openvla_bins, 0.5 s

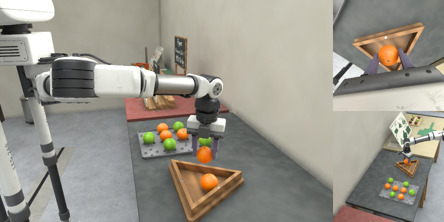R 123 137 756, 1 93 36, 95 11 -30, 52. Base. Camera 1325, -2 -93 -37

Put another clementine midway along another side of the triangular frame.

127 158 140 128 128 128 116 128 128 128
